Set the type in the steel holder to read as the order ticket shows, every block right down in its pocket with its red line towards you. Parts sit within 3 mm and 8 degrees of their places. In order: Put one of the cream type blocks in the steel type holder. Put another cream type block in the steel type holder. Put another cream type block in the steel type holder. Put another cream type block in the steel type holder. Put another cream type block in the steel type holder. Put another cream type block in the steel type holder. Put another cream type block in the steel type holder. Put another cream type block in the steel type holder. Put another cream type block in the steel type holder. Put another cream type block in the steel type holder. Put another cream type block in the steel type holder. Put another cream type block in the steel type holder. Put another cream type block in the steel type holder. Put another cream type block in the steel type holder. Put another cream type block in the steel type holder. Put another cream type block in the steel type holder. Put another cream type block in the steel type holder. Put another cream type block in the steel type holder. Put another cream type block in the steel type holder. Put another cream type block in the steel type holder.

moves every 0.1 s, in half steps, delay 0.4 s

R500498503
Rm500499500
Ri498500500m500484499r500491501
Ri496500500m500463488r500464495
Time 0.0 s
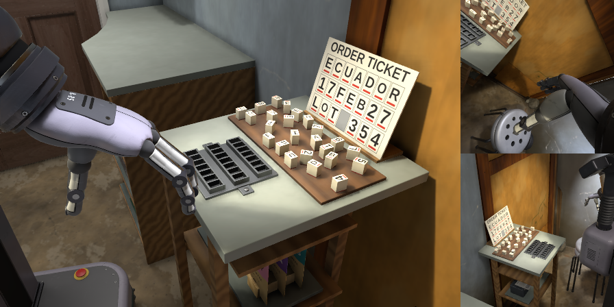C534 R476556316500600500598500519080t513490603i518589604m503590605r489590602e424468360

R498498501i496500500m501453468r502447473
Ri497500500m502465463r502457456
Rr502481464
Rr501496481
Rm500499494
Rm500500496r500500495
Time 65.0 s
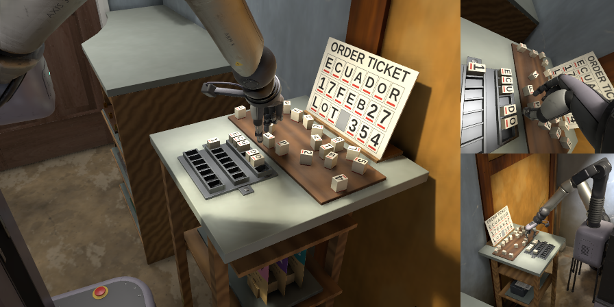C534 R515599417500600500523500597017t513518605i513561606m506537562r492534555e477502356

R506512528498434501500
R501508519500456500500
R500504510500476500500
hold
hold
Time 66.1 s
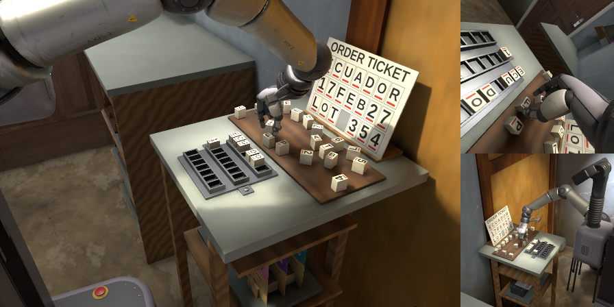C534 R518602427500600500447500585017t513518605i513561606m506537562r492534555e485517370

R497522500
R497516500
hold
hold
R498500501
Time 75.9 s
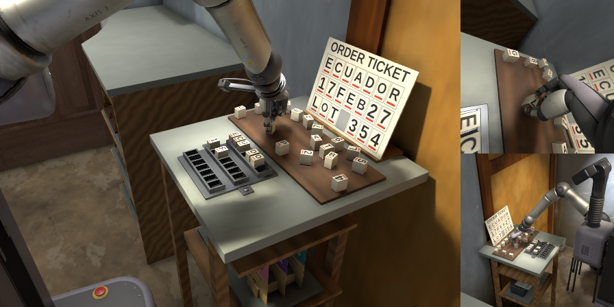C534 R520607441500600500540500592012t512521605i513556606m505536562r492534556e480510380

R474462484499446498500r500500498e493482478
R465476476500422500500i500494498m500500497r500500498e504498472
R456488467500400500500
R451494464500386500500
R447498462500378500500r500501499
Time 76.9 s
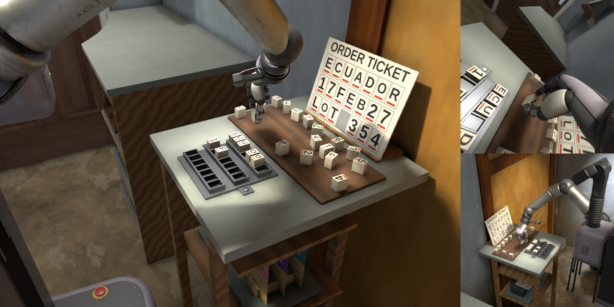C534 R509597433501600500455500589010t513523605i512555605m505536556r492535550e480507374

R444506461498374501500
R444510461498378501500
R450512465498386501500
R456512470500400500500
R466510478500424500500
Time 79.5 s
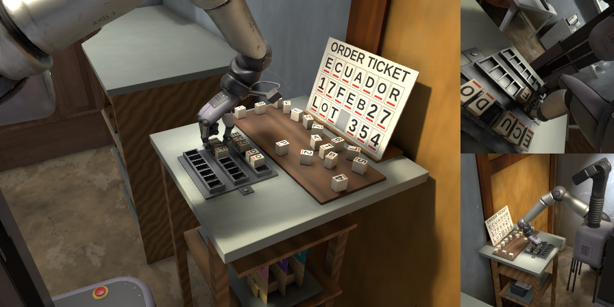C534 R490609419500600500410500457011t513523604i513555605m505537555r492535549e480514388

R498498501t500506499
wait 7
R498502501t499504499i500496499
R497504500500502500500t500501500i500499500
Rt500499500i500501500
R497502500500500500500t500498500i500502500
R500494500t500497500i500504500
R500482500t500496500i500505500
R500466500500502500500t500494500i500507500m500499503r500499503
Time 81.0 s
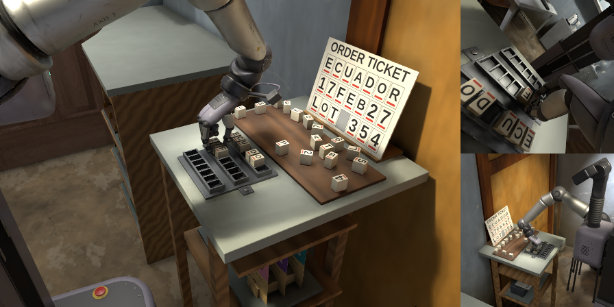C534 R490609419500600500410500457012t512522605i513555605m505537555r492535549e480515387

R502452499500506500500t500496500i500504500m500500505r500499504
R512448499500518500500m500500505r500499505
R526454496500536500500m500500504
R546468491500562500500r500500502
R562482487500586500500
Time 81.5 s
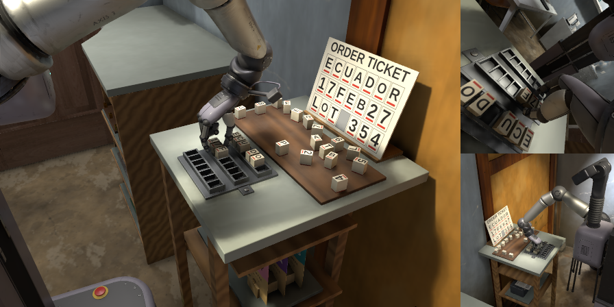C534 R490606419500600500410500457020t512516605i513562605m505537557r492534551e479512386

R574492483500602500500
R582498480500612500500
R586498479500616500500
R587498481500620500500
R587498481500620500500e505502446
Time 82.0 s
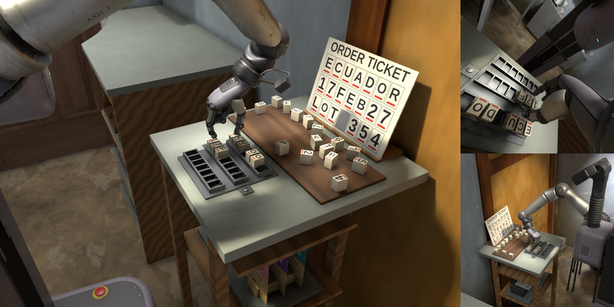C534 R497599417500600500400500491022t512515605i513563605m505537562r492533555e481511378

R587498481500620500500
R587498481500618500500
R587498481502618499500
R586498482502618499500
R586502482502620499500
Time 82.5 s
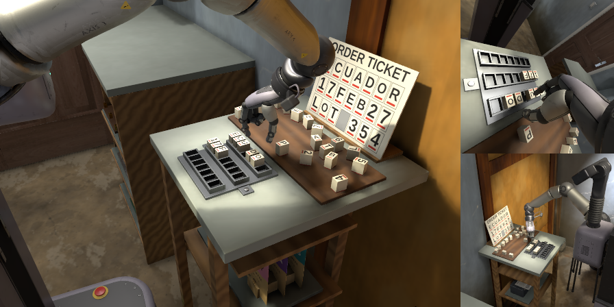C534 R514599413500600500425500566022t512515605i513563605m505537562r492533555e484513367

R586506482500620500500
R584510483500616500500
R577514483499608498500
R568514485500594497500
R549512489500572497500
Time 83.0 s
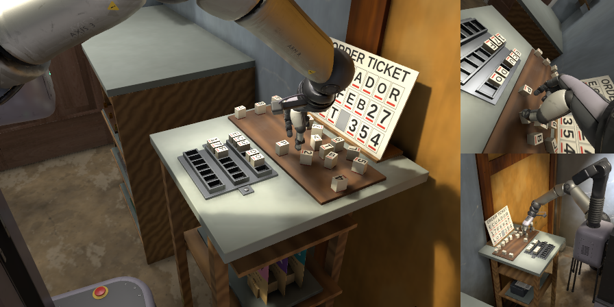C534 R532599410500600500497500600022t512515605i513563605m505537562r492533555e483511360

R532508494500548497500
R518504497
hold
hold
hold
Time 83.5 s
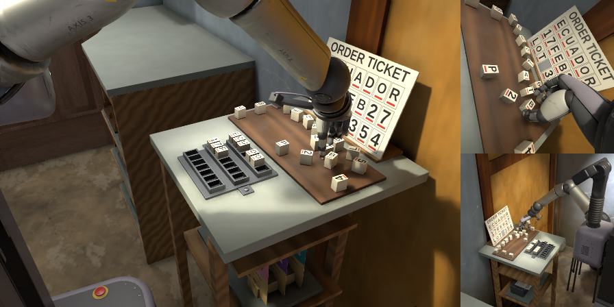C534 R546602407500600500559500581022t512515605i513563605m505537562r492533555e483511364

R497498502500500500500
hold
R497502502
R497510502
R497518502
R497524500
R498524501
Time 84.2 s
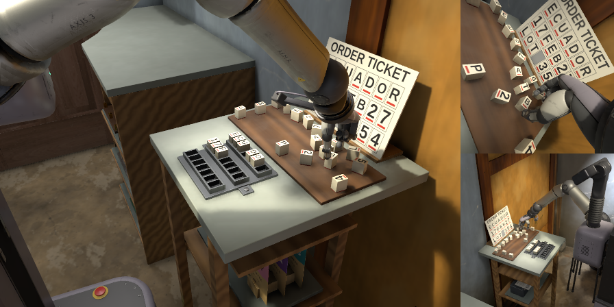C534 R548603406500600500565500576022t512515605i513563605m505537562r492533555e483511365

R498520501
R498512501
hold
hold
hold
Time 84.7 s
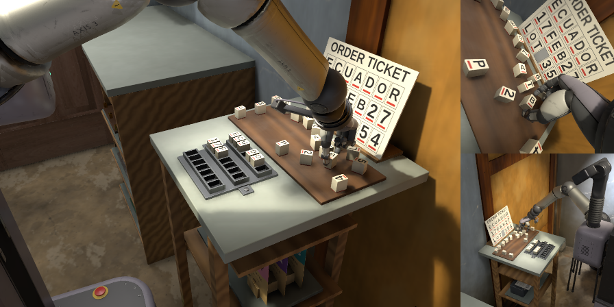C534 R548607406500600500565500576022t512515605i513563605m505537562r492533555e484514364

hold
hold
hold
R496496501
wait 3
R498498501
hold
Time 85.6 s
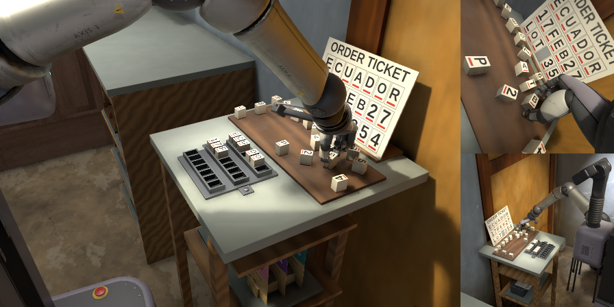C534 R548608406500600500565500576022t512515605i513563605m505537562r492533555e484515364

hold
Rt500509500i500491500
Rt500503500i500497500
Rt501507499i501493499m500500499r500501499
R498496501t500505500i500494500m500500501r500500501
R498490501i500495500r500500501e497492512
R498480501t500500499i500499500m500500501e492484513
R497466502t501504498i501496498m500500498r500500498e488474514
R494452502m500500497e484464509
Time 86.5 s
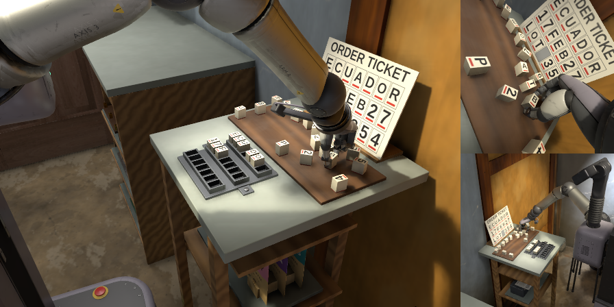C534 R548608406500600500565500576013t512521604i513557605m505537562r492534555e484515364

R481446501498504501500t501507499i501494499r500500497e477452502
R463446500498508501500i500495499m500500497e471442494
R430460499500516500500r500500498e462434478
R398474500500522500500t500505499i500494498m500500497r500500498e459434461
R368488500500528500500
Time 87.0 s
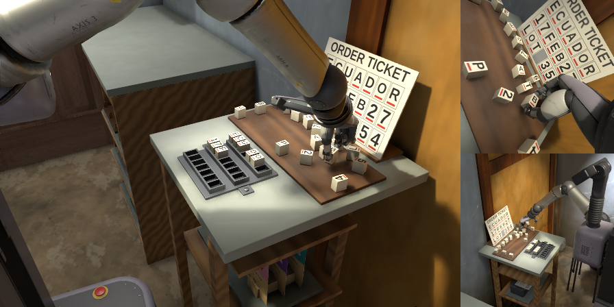C534 R548603406500600500565500576011t513522604i513555605m505537560r492534554e482509366

R351496500500532500500
R341504500500534500500m500500499r500501499
R341508500500534500500e477492428
R353512499498530501500e488504442
R370512498498526501500e496510461
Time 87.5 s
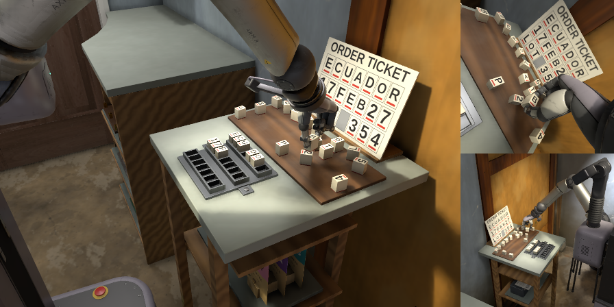C534 R531597406500600500575500567011t513522604i513555605m506537557r492534551e474497357

R403510499498520501500e501510482
R436506500500514500500e504506492
R464504502
hold
hold
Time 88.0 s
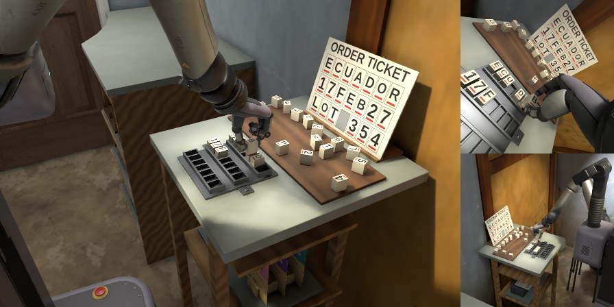C534 R503599405500600500587500549011t513522604i513555605m506537556r492535550e472498346

hold
hold
hold
hold
hold
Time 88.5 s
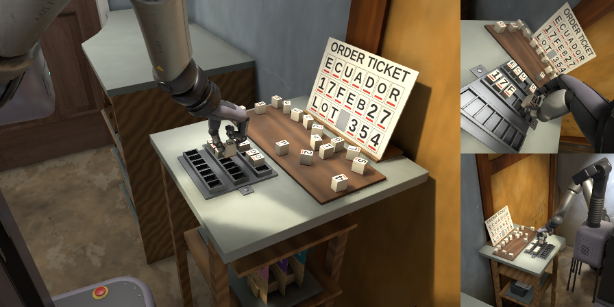C534 R496600405500600500589500545011t513522604i513555605m506537556r492535550e472498346

R500500503
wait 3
R500504500
R500508500500498500500t499506499i501495499r500500499
R500518500
R501526502
R501530502
R500532503
R498530501
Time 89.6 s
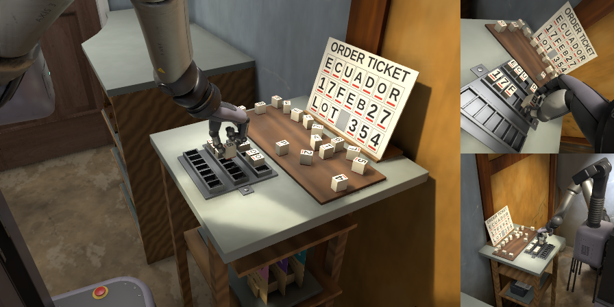C534 R497601405500600500589500546011t512522604i513555605m506537556r492535549e473499346

R498526501
R498520501
R498514501
R498508501
hold
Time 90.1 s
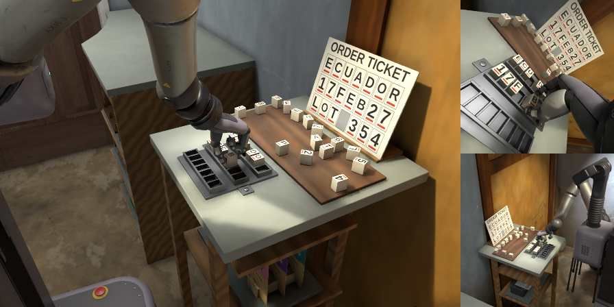C534 R497607405500600500589500546011t511522604i513555605m506537556r492535549e477505347

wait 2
Rt500503500i500497500
Rt500501500i500500501
Rt500499500i500502500
R500500500t500497500i500503500
R500492500t500496500i500504500
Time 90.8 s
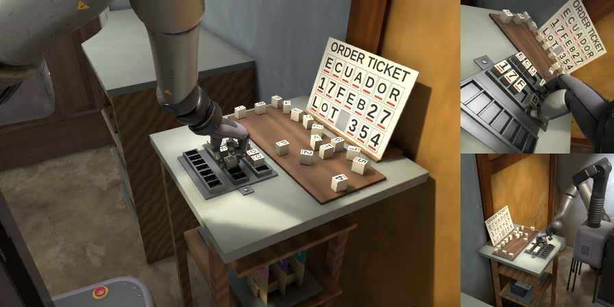C534 R497609405500600500589500546011t511522605i513556606m506537556r492535549e478506347

R498482501t500494500i500506500m500500502r500500502
R500466503t501495500m500500504r500499504
R504454502500502500500t501497500m500500505r500499505
R522448503500512500500e470456507
R545452507500526500500m500500503r500500502e477460522
R577466511500546500500e491474546
R607482514500562500500r500500501e508490569
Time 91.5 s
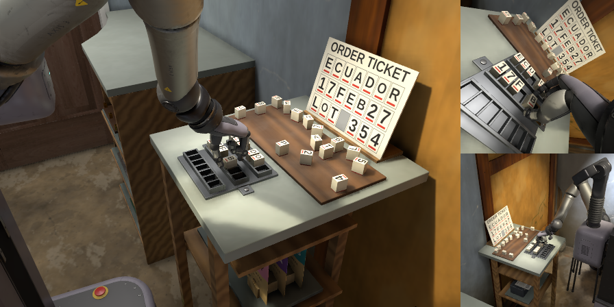C534 R497606405500600500589500546021t512516605i513563605m506536559r492534552e476503347

R629498514498574501500e521510583
R638508516500578500500
R631514516499576498500
R614516513499568498500
R584514510500550500500
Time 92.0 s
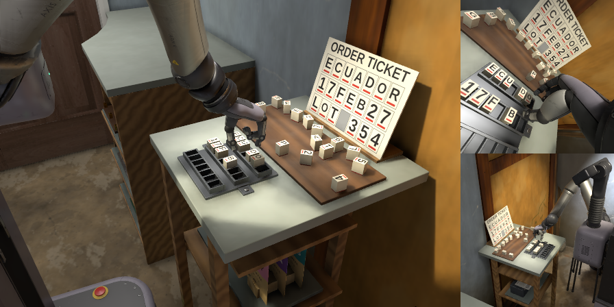C534 R510599406500600500598500522022t512515605i513563605m506536562r492534555e474498356

R555510507500534500500
R528506504502518499500
hold
hold
hold
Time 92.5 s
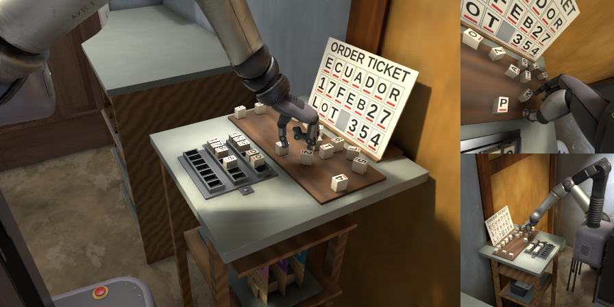C534 R533602409499600499597501476022t512515605i513563605m506536562r492534555e480506369

hold
hold
hold
R499496498
hold
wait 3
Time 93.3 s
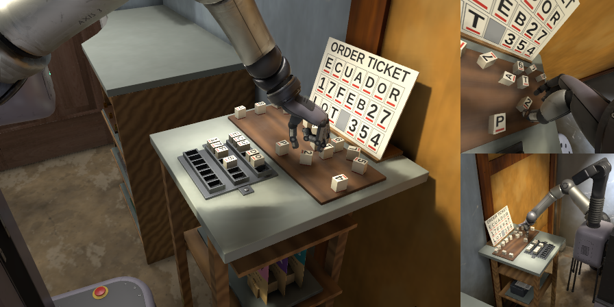C534 R536603409500600500596500471022t512515605i513563605m506536562r492534555e481508370

R497506502
R497514502
R497522502
R498526501
R498522501
R497516500
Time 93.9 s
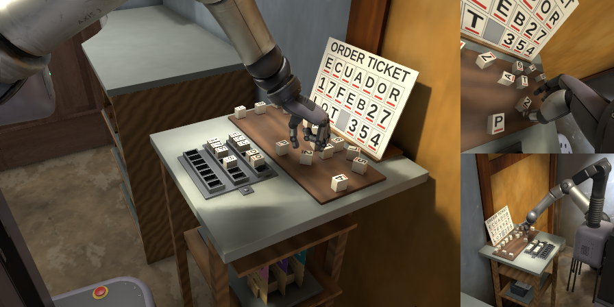C534 R536603409500600500596500471022t512515605i513563605m506536562r492534555e481508370

R497508500
hold
R498500501
hold
hold
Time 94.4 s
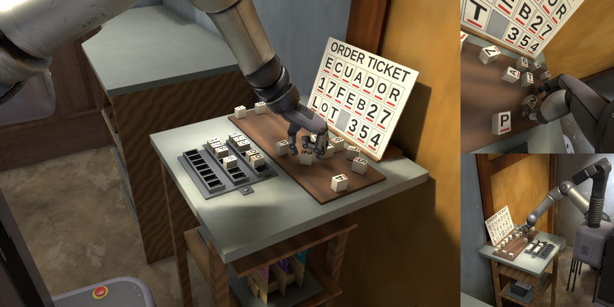C534 R536608409500600500596500471022t512515605i513563605m506536562r492534555e482510372

hold
Rt501509500i500491500
Rt501503500i500497500
Rt501507499i501494499m500500498r500500498
Rt500504500i500494500m499500500r499500500
R498490501i500495500r500500501
R498482501t500499500i499500500m500500501r500500501
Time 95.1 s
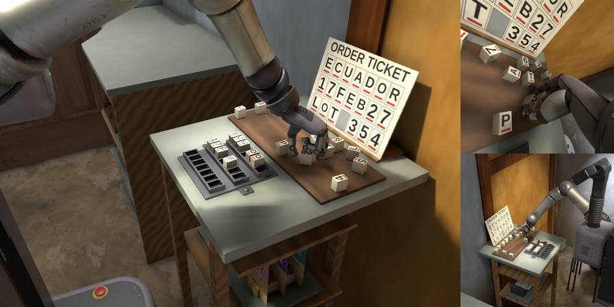C534 R536608409500600500596500471016t513519605i513559606m506536562r492534555e482511372

R497466500t500504499i500497499m500500499r500500499
R494452499499498498500t500505498m500500497r500500497
R482444499499492498500t500507499i501494499
R464446494499480498500m500500497r500500498
R433460487500462500500i501494498m500500497r500500498
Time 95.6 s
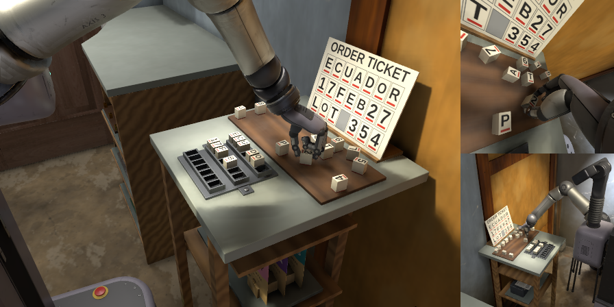C534 R536607409500600500596500471012t513521605i513556606m505536562r492534555e481509371

R405478478498444501500r500500498
R377494471498428501500m500500498r500501498
R362504470498420501500e468474399
R361510473501420502500
R373514476501428502500
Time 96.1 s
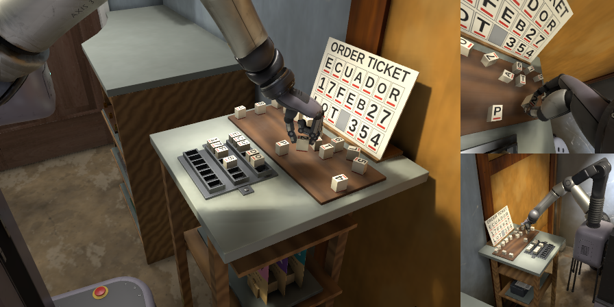C534 R530597408501600500599499483010t513523605i513555605m505537558r492534552e476500364

R404512484501446502500
R434510491500464500500
R466506498500480500500
hold
R496500501
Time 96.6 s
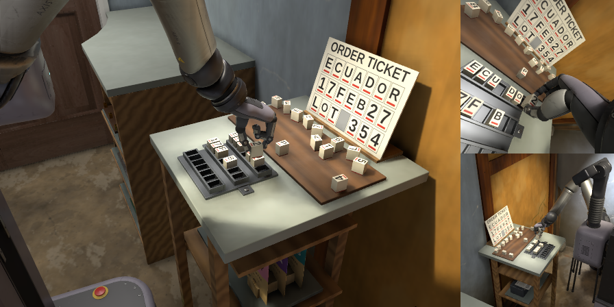C534 R505599401500600500594500534010t513522605i513555605m505537556r492535550e471498345

hold
hold
R498502501
R498508501
R498518501
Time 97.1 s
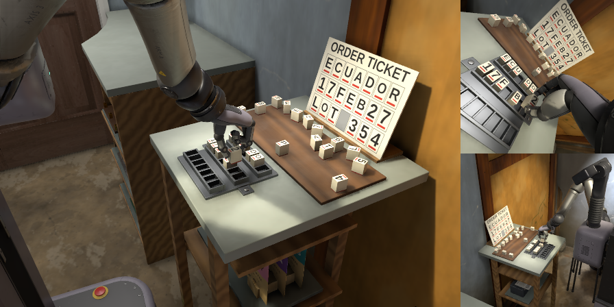C534 R499600401500600500589500545010t513522605i513555605m505537556r492535550e471498342

R500526503
R500532503
R500532503
R498530501
R500526500
R498520501
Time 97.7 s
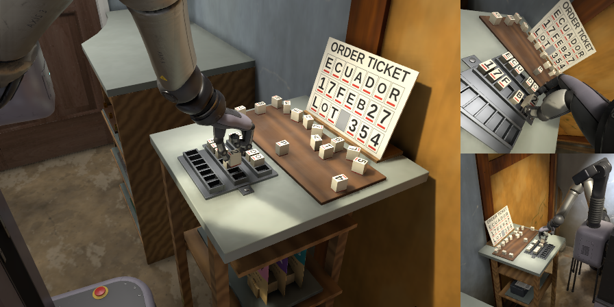C534 R499603401500600500589500545010t513522605i513555605m505537556r492535550e473501342

R498514501
hold
hold
hold
R498502501498502501500t501504499i500496500
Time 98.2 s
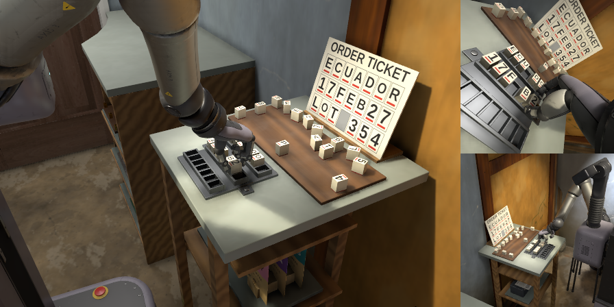C534 R499608401500600500589500545010t513523605i513555605m505537556r492535550e476506343

Rt500501500i500499500
Rt500499500i500501500
R500500500500500500500t500497500i500502499
R500492500t500496500i500503500
R498480501t500496500i500504500
R500464503t500495500i500504500m500500503r500499502
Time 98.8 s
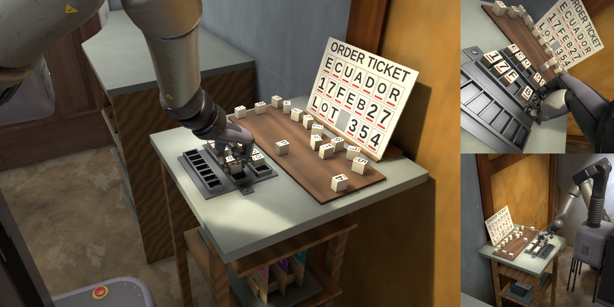C534 R499609401500600500590500544011t513522605i513556605m505537556r492535550e476506343

R504452505497500500500i500503500m500500504r500499504e473458500
R520448510493500498500i500502500m500500505e473450520
R541452515488500494500r500500503
R573468526480500490500i500501500m500500502
R601482533473502487500
